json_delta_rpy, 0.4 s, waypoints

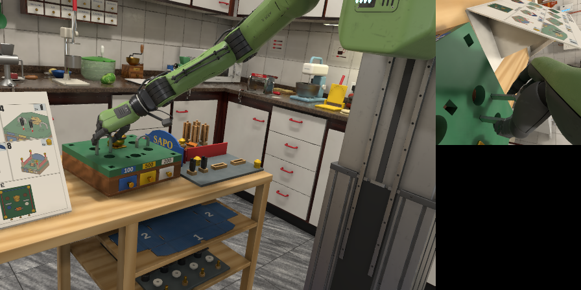R 371 -601 920, 10 -63 -77, 98 17 -1, 28, tips 15 18 124, 15 76 125, 7 45 63, -10 43 56. Base. Camera 729 338 1225, -62 -74 -28, -78 61 12

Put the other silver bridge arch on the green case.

{"arm": {"position": {"x": -0.7, "y": -0.5, "z": -1.1}, "rotation": {"roll": 0.0, "pitch": -0.1, "yaw": 0.8}, "grip": 0.13, "thumb": {"thumb_x": 1.9, "thumb_y": 22.2, "thumb_z": -5.0}, "index": {"index_x": 2.8, "index_y": -21.8, "index_z": -4.9}, "middle": {"middle_x": 0.0, "middle_y": 0.0, "middle_z": -0.1}, "ring": {"ring_x": 0.0, "ring_y": 0.0, "ring_z": -0.1}}}
